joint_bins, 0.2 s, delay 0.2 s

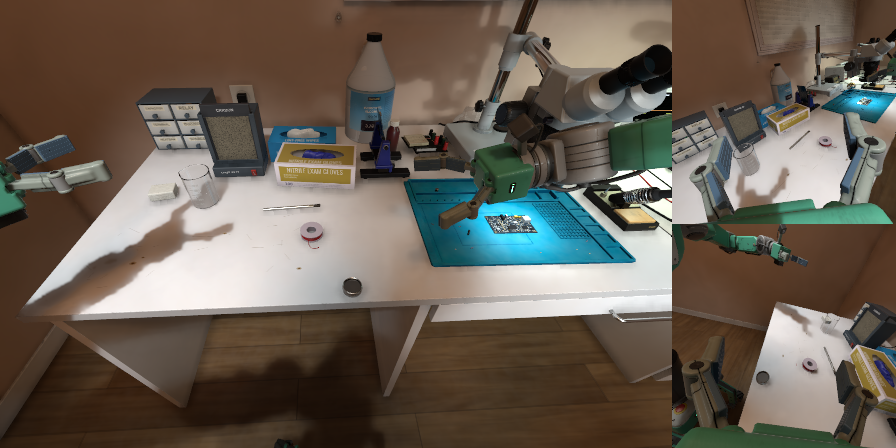R joints 122 36 36 103 33 -50 55, 475 -94 231, -14 96 -26, 99 15 1, 116. L joints 119 110 62 140 83 11 4, 428 375 293, 84 -53 -7, -53 -85 6, 116. Torso joints 231. Base. Camera 124 9 489, 71 7 -70, 9 -100 0

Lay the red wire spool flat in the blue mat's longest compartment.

122 103 128 113 132 143 138 203 128 128 128 128 128 128 128 255 128 128 128 128
